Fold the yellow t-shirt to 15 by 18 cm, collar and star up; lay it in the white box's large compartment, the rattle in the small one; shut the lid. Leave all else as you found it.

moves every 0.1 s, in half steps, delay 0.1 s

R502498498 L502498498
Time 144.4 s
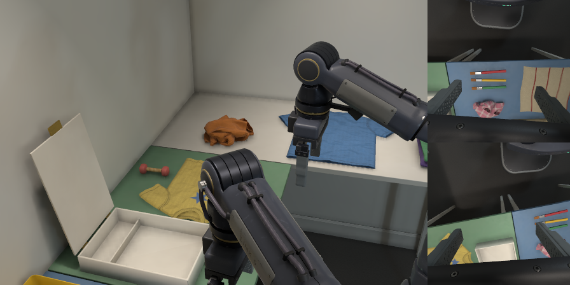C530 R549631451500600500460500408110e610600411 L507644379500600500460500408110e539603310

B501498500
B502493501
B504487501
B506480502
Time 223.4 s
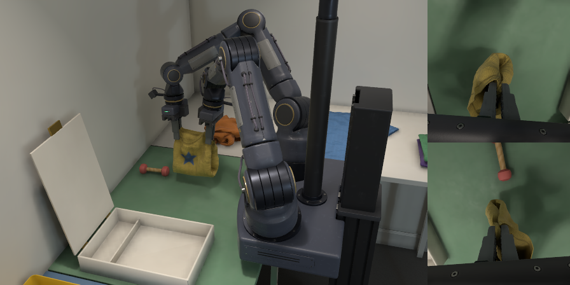C530 R465695602503599487540511591006e532608634 L492696592488599493464489407007e517597532

R490468463504510498500 L485468452504508498500
R490472461504510498500 L483472450504510498500
R490478463502514498500 L484478448500516500500
R492482463500520500500 L486482448500522500500
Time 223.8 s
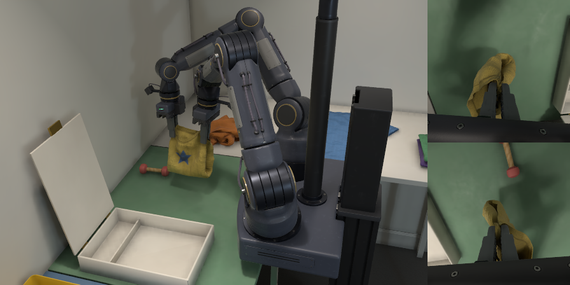C530 R462689594502599489547509588006e529605630 L488689582489599496457492410007e515590521

R492486463500522500500 L482484448500524500500
R492486463500522500500 L480486445498522500500
R492486463498522500500 L478486443498522500500
R492486463498522500500 L478486443500522500500
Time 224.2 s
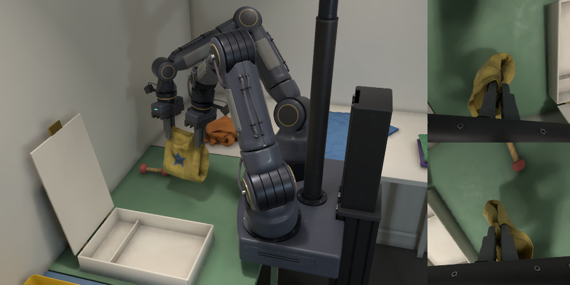C530 R460686587501599489560509579006e527604626 L484686571488599498442491419007e512586510

R494488461500524500500 L476488443500524500500
R492488461500524500500 L476490441498524500500
R492490461500522500500 L474490441498524500500
R492492461500522498500 L474492443500524500500
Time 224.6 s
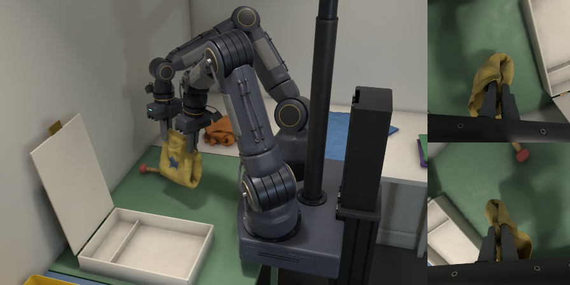C530 R458684579499599488573509568006e525602622 L479684559488599499429491430007e510584499

R492496459500522498500e479502486 L474494443500522500500
R492496459498524500500 L474496443498522500500
R492496459498524500500 L472498443498524500500
R493498457500526500500 L470498442498526500500
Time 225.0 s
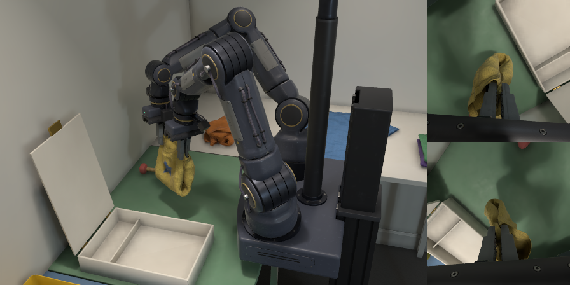C530 R456683571498599488584509554006e521602619 L473683547489599501418491444007e509582488

R491500453500526500500 L468498442498526500500
R491498451500526500500 L466498440500528500500
R491498453500526500500 L466500440500526500500
R491498451500526502500 L462500440498526500500
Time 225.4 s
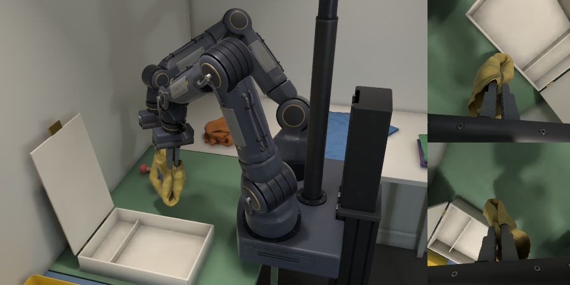C530 R454683561496599488592508537006e517601613 L465683534490599503408492461007e508582479

R491500451498526502500 L462498444498528500500
R491498451498526500500 L462498446500528502500
R491498453498526500500 L464498446500526502500
R491498453500526500500 L464498446498526500500
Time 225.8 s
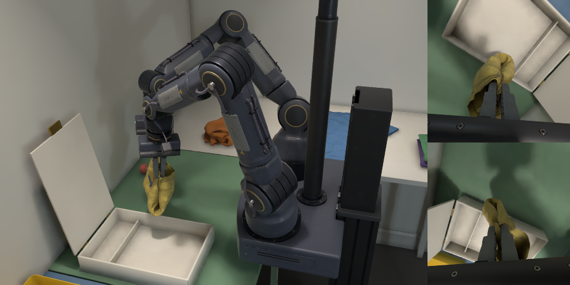C530 R451683550494599488598509519006e513601606 L457683522490599505402491480007e508583472

R491498457500526500500 L467498452498526500500
R491500457500526500500 L467500454498526500500
R490500459498520500500 L468500458498522502500
R490500461498516502500 L470500461498518502500
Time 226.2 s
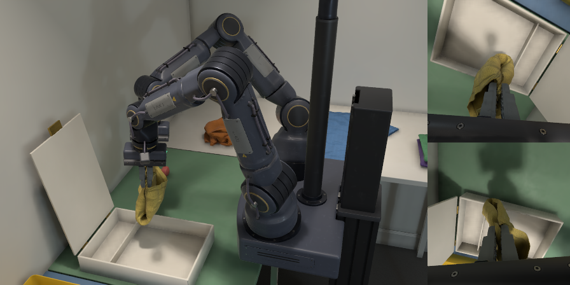C530 R449683541492599490600508500006e509601598 L449683512492600505400492498007e507584468

R488502460498514502500 L470502461498516502500
R488504459498514502500 L468504460498514500500
R486506460498514500500 L470506463498514500500
R486504462498514500500 L470506465498514502500
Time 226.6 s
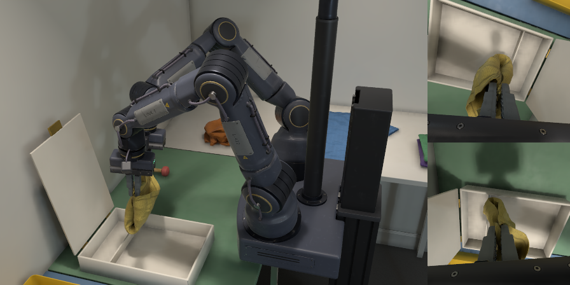C530 R446684532490599489599509489006e506602592 L442684503492600505401492510007e505585467

R488506464498514500500 L471506467498514502500
R490506465498514502500 L473506469498514502500
R489506469498512502500 L477506473498514502500
R489506473498512502500 L479504476498514502500
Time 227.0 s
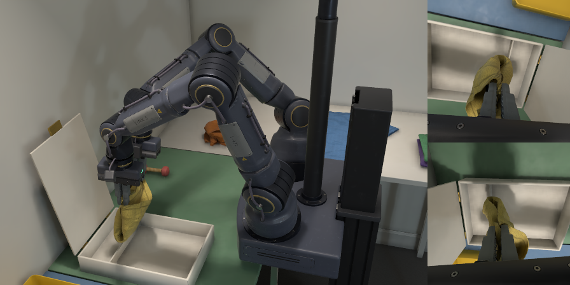C530 R443686524489599489597509479006e502605585 L436686496492600505402491520007e502586466

R492504479498514500500 L484504480498514500500
R496502483500514500500 L488502485498512500500
R499500490 L495500491500508500500
R500498498500502502500
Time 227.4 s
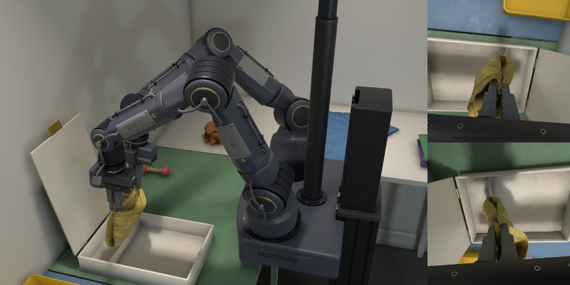C530 R441687520488599490595508470006e501606580 L432687492492600504405491529007e499587466

hold
hold
hold
hold
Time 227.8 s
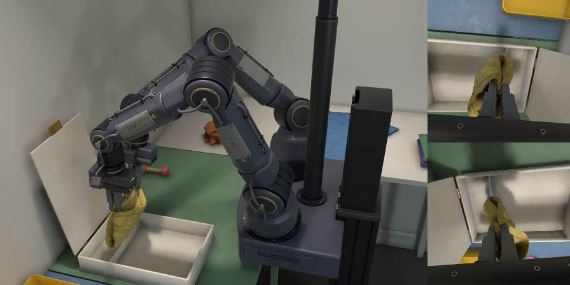C530 R440687520487599490595509470006e501606580 L432687492492600505405491530007e499587465

R504498502 L502498502
L504498504
hold
hold
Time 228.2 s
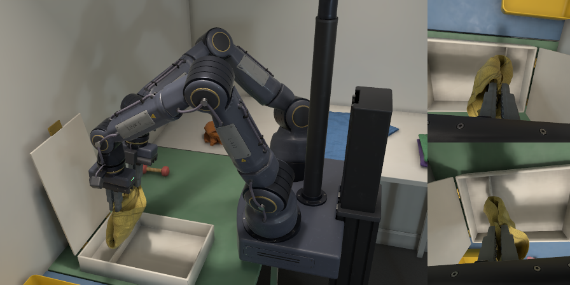C530 R440687520487599490595509470006e501606580 L432687492492600505405491530007e499587466

L502498502
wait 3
R504508502 L504508500
R504520502 L504518500
R504530500 L504528500
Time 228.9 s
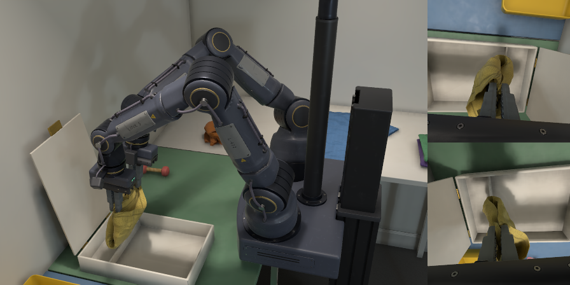C530 R441688520487599490595509470006e501606580 L432688492492600505405491530007e499587466

R504532498 L504532498
R504534498 L504534498
R504536500 L502536498
R504536498 L504536498
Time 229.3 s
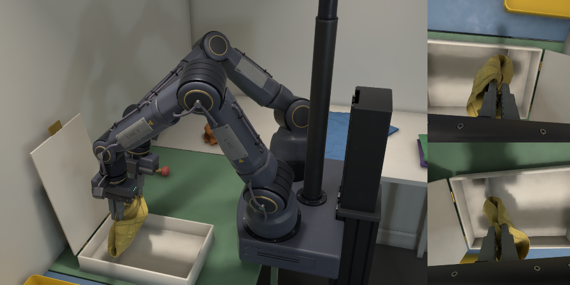C530 R441695519487599490595509470006e499608579 L432696492492600505405491530007e495589467

R504536498e486520498 L504536498
R506534497 L506534497500500502500
R509534495500502504500 L509534495500500504500
R513532493501500506500 L513532493501500506500
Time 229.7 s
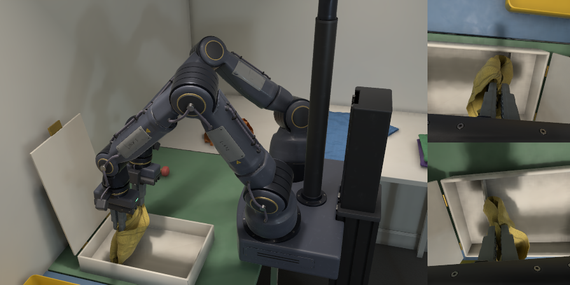C530 R441704519487599490595509470006e496612578 L433704491492600505405491530007e491591468

R515532492502500504500 L515532492501500506500
R517532492502500504500 L517532492
R519530492 L521530494500500502500
R525530493500500502500 L523528492500500504500
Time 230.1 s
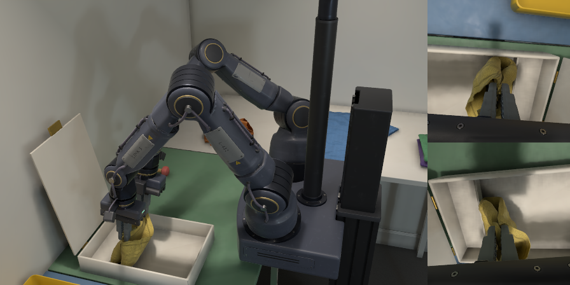C530 R444711517484598491594513470006e496612575 L435711489489599505405488529007e489592468

R527528491500500502500 L527528491
R529528491 L529528491
R529528491502502502500 L531528491500500502500
R529526491502500504500 L529526491500500504500
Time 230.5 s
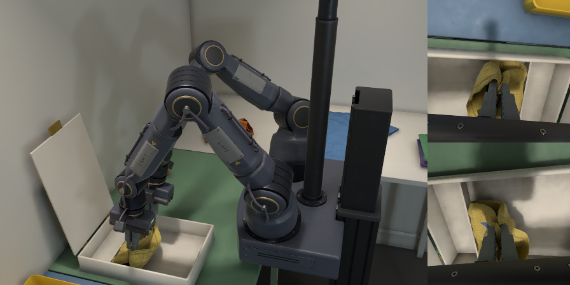C530 R449717515483598491594514470006e496613572 L441717487487599505405486529007e488593468

R529524491 L527522491500500504500
R529522493500500502500 L527522491
R525520493 L525522493
R525522493 L525522493500502502500
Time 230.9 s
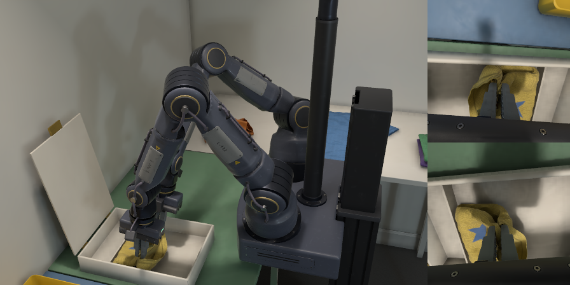C530 R455723513481598492594516470006e497612567 L446723485485599505406484529007e487594469

R525522493500500502500 L525520493
R525518493 L525518493500500502500
R525516493 L525518493
R523516494 L523516494
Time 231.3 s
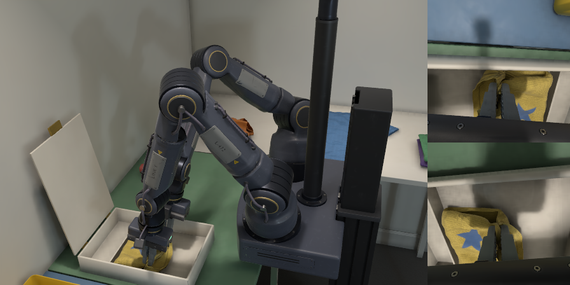C530 R460727511480598492594517470006e498612562 L451727483484599505406483530007e484595471

R523516494 L523516494
R523516494 L523516494
R523516494500500502500 L521514494
R519514496 L519512494
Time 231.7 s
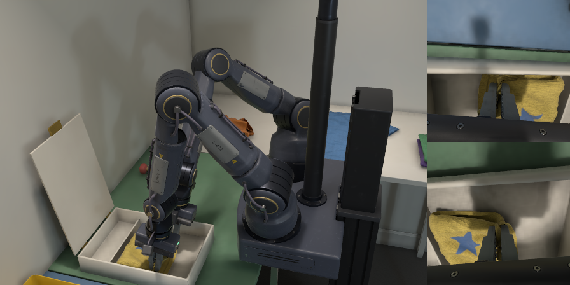C530 R464731509480598492594517470006e499612558 L455731482484599505406483530007e482597473

R519512494 L519512494
R516510498 L516512498
R512508497 L514508498
R508504499 L508504499
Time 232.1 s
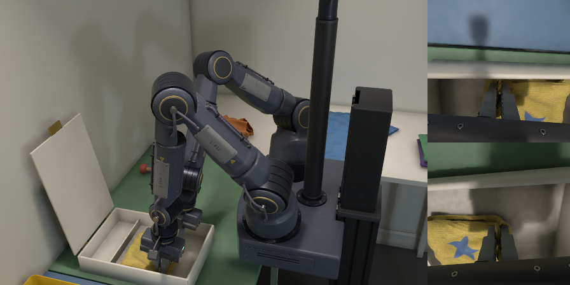C530 R467734508479597492594517470006e500613554 L459734481484599505406483530007e479598475

hold
hold
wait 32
R504498500500500498508 L504498500500500500508
R506498499498500496518 L506498499498500498518
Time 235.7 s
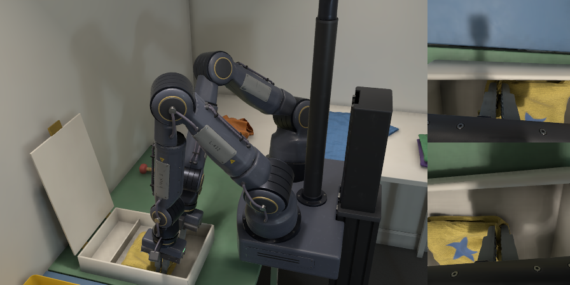C530 R468734508479597492594517470006e500613553 L459735480484599505406483530007e479599475

R508498499499500494500 L510498499499500494500
R510498499497500492526 L512496499497500492528
R512496497497500492500 L512496497497500492500
R514496500497500492508 L512496497497500492517
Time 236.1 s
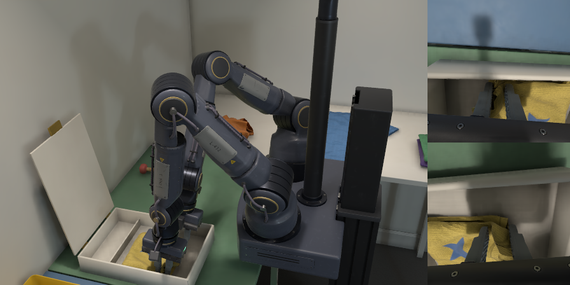C530 R469734507484598490594513470034e498614556 L461734480488599504405487530025e479599474

R514496498497498492500 L512496497497500492500
R510496499497500492504 L512496499497500492504
R508494499499500492500 L510494499499500492500
R508492499499500494500 L508490499499500494500
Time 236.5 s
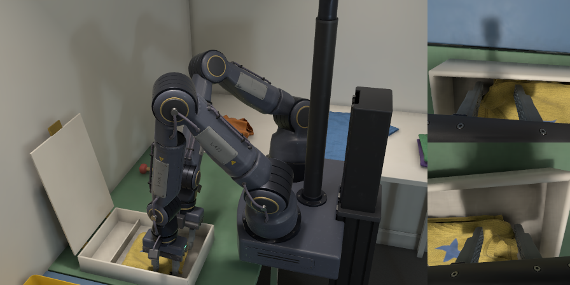C530 R471733507490599488595506470046e496615560 L463734479494600502405494530046e480598473

R510486497498500496500 L508486499498500496500
R510480499498500496500 L510480499498500496500
R508472501498498496500 L508472499498500496500
R504464500 L506464501498500496500
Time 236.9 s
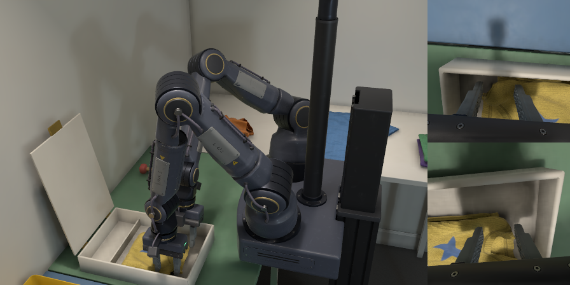C530 R473731506494599487595502470046e496615563 L464731479498600501405498530046e483596470

R500452502498500498500 L500454502
R496446504 L494444503
R487438505 L487436507
R481434506 L483434508
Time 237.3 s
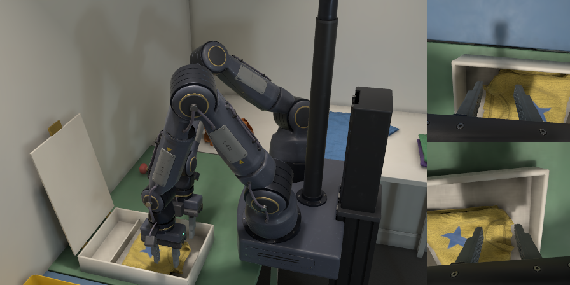C530 R473722506496599486595500470046e497611568 L464722479500600500405500530046e492591466

R477438510 L477440508
R477450510 L475450509
R485472506 L487472507
L496488504
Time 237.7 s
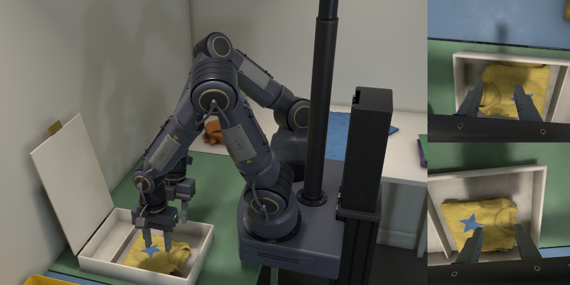C530 R468709508496599486595500470046e500607574 L459710480500600500405500530046e502587463

hold
hold
hold
hold
R497506508504500500509e490508501 L498488498502488504503
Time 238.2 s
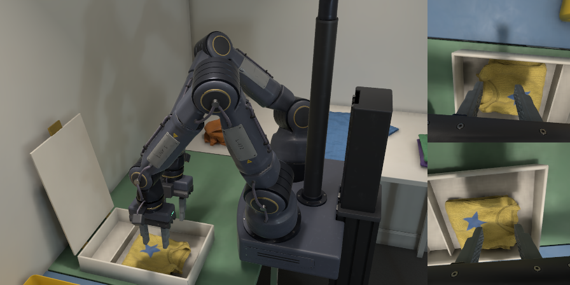C530 R467708508496599486595500470046e500607574 L458708481500600500405500530046e502587463

R490514517506500499518e486514500 L494474495503478506505
R485518523506500497500 L491464493505472509500
R483520526506500499528 L489460493505472509507
R481522528508500499500 L489456491505474509500
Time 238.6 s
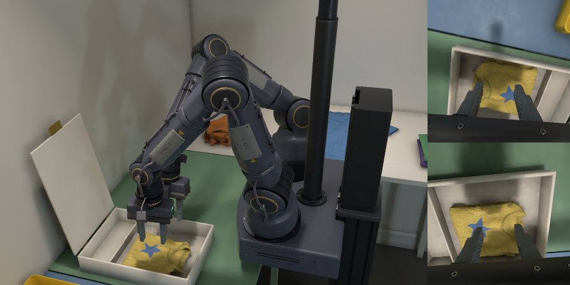C530 R464711512498600491595499470046e498609574 L456703479495600503401495514046e507586461

R481526530508500499533 L489452491505474507510
R483528528506500499500 L487450491507472507500
R485528527506500499513 L485450492505472509500
R488530521508500499500 L485448492505474509500
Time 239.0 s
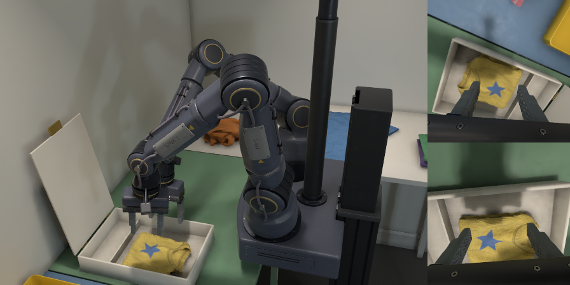C530 R460717517499600496595500470090e495613574 L453693477489599506401489494056e516584458

R490530515508500499500 L485450492505474509504
R497532510504500498500 L485452490505472509500
R497534506 L487456493505472507503
R499540506 L485456494509472507500
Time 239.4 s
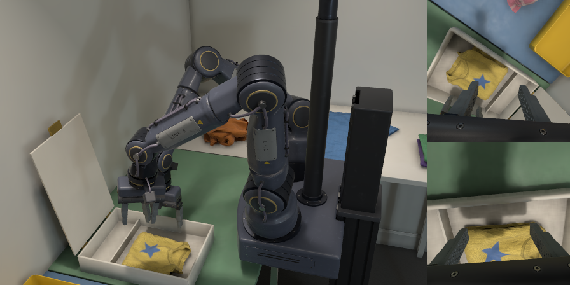C530 R458724520500600500595500470092e492617572 L449683475481598506405484474063e524584455

R500542504 L486460496511472505500
R502540504 L485460494513470505500
R502538502 L484460496515470506505
R502532502 L482460496515470508500
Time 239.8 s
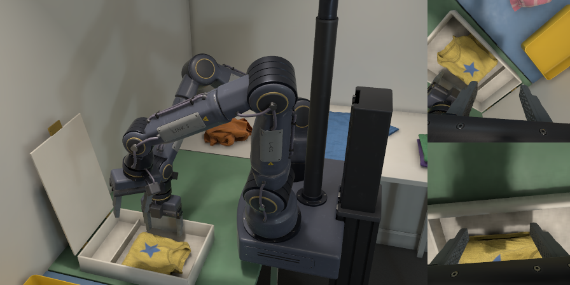C530 R458733521500600500595500470092e490622571 L446674474476596510414483452068e529584453

R502524502 L482460496513470505500
R498512498 L482460496513470505500
R499504494 L484460496513470505505
R499500492 L484462496513468507500
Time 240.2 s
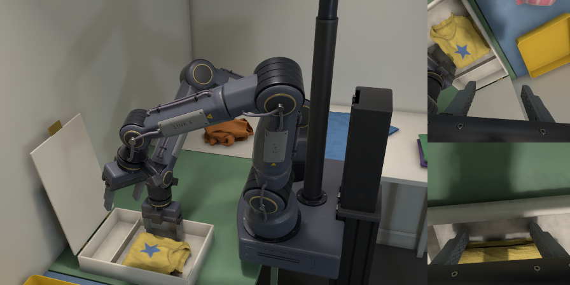C530 R457738521500600500595500470092e488625569 L441666473469594514427486433073e532584452

R499498490 L484462498513468507500
R499498490 L484466498513472505500
R499498490 L486468498513472505505
R499498490 L488472499515470506500
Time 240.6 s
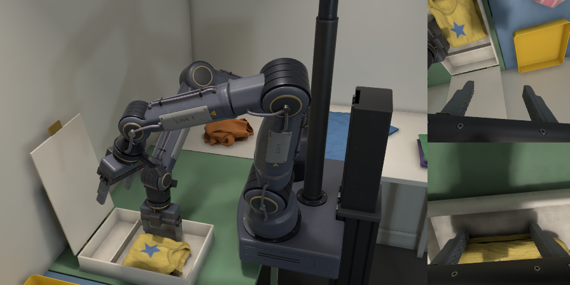C530 R457738518500600500595500470092e488626568 L437659472462591516445491417078e535585451

R499498492 L490474499515470508500
R501498494 L492478499513470507500
R501498494 L494482501511472505500
L498490502508482503500
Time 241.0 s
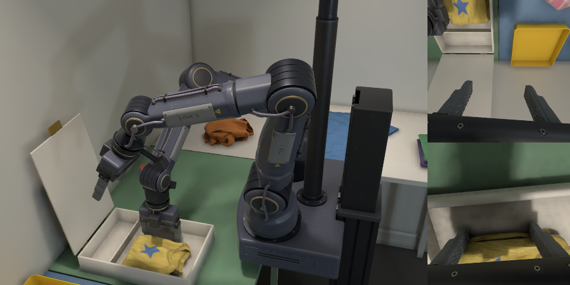C530 R456738516500600500595500470092e488627566 L435654472454587516465498406078e538585451

L500496500504494502503
hold
L504498502
hold
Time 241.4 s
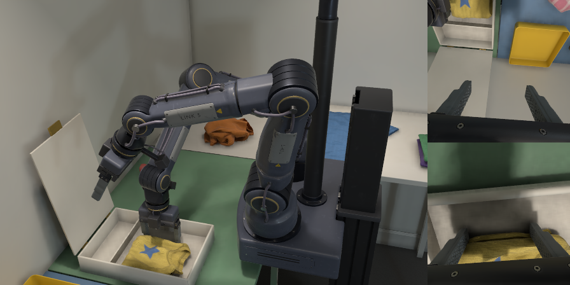C530 R456738516500600500595500470092e488627566 L434653471452586516470501405081e538585451

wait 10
R500498498
R500498496
R501500494
R501500494
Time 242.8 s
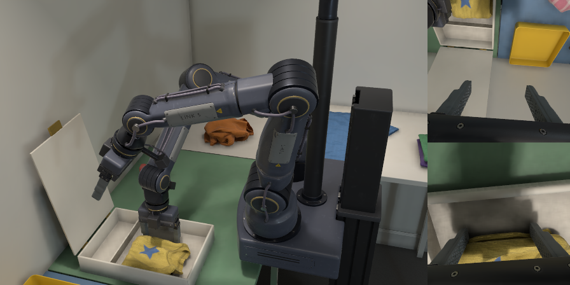C530 R456738516500600500595500470092e488627566 L434653472452586516470500405081e538585451

R501498494
R501498494
R500498496
hold
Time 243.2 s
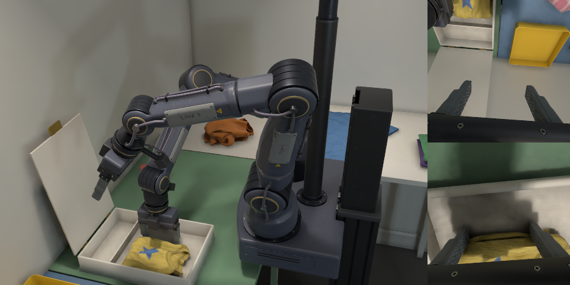C530 R455738514500600500595500470092e487628565 L434653472452586516470500405081e538585451

hold
hold
R503498506
R505498513
R506496517
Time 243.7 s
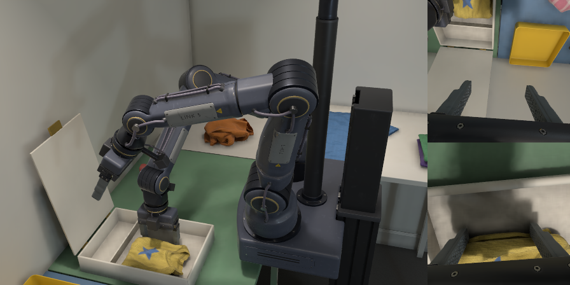C530 R455738514500600500595500470092e487628565 L434653472452586516470500405081e538585451

R508492519
R508484517
R506474515
R505460511
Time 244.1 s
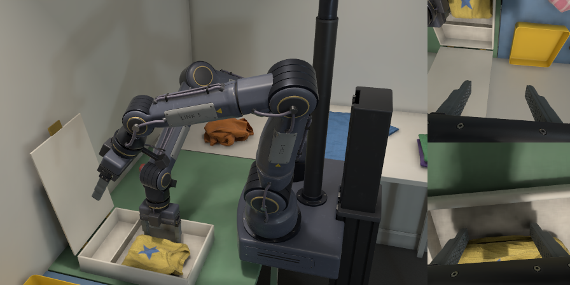C530 R456736518500600500595500470092e488626567 L434653472452586516470500405081e538585451

R503448506
R504436504
R504430504e518468522
R504428504
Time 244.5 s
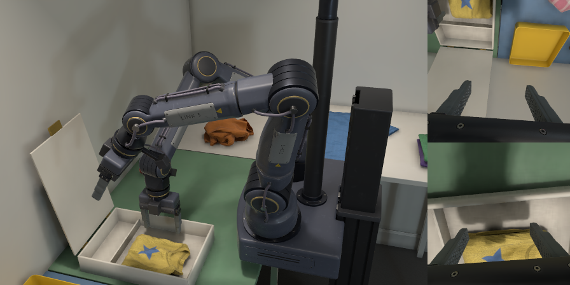C530 R457726519500600500595500470092e491619571 L434653472452586516470500405081e538585451

R502430504
R504440504
R504452504
R504470504
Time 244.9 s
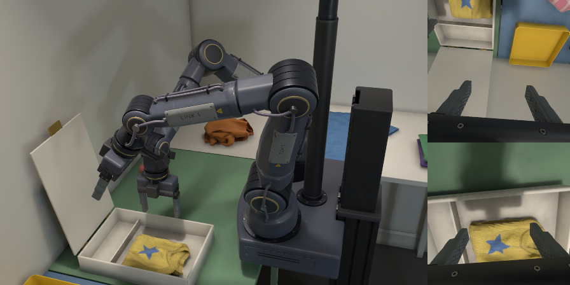C530 R457712520500600500595500470092e496612575 L434653472452586516470500405081e538585451

hold
hold
hold
hold
R500496518500514502497
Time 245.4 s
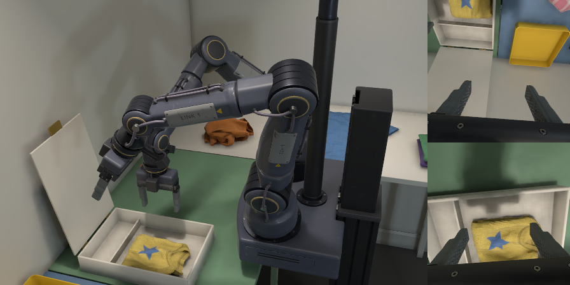C530 R457708520500600500595500470092e497611576 L434653472452586516470500405081e538585451

R498492536500526502500
R497488548500532504500
R496488556500534504490
R493486562500534504500
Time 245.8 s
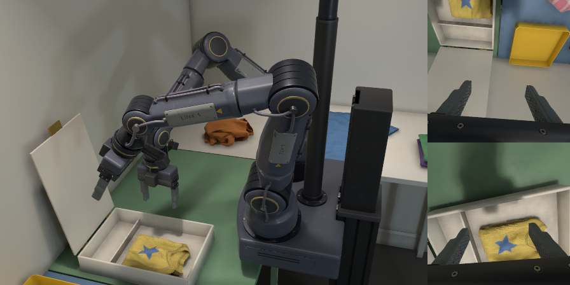C530 R456707526498600500590501456089e499608579 L434653472452586516470500405081e538585451

R493486566500532502496
R492486570500532502500
R494486570500532504497
R494486574500534504500
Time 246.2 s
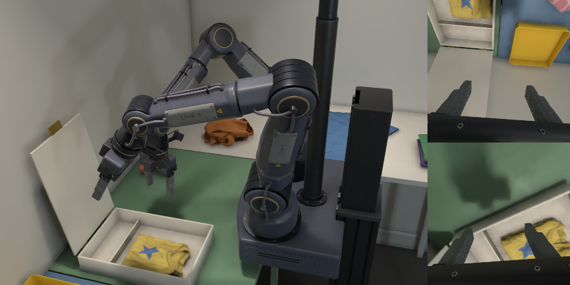C530 R455704540496600500576503436077e504603586 L434653472452586516470500405081e538585451

R492488574500534502496
R490492573502534502500
R490496569502532504497
R490500571500532504500
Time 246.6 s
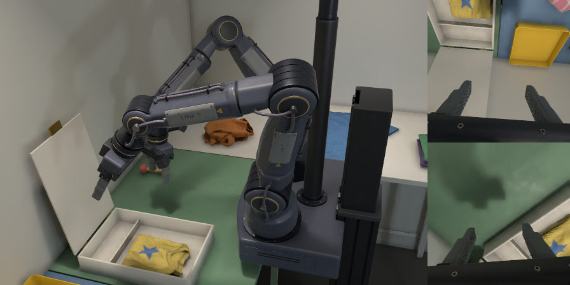C530 R453702555494600501558504419070e509600592 L434653472452586516470500405081e538585451

R490504573498532504497
R488510577498532504500
R487514579498532504500
R485520583498532504500
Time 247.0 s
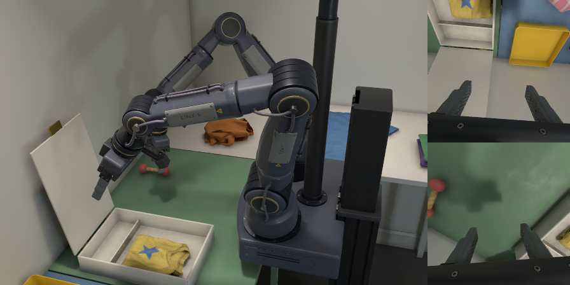C530 R450703571492600502537505407064e512599598 L434653472452586516470500405081e538585451

R483522583498532504495
R483524581498532504500
R485526579498532504497e494520534
R485528579498532504500
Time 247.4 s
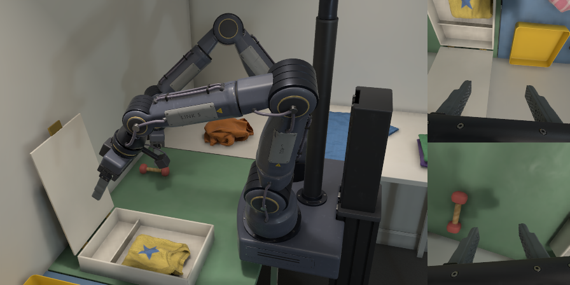C530 R446708588490599502514503401059e511601604 L434653472452586516470500405081e538585451

R486526573498530504497
R487522565498530504500
R490520557500532504497
R491516547500532504500
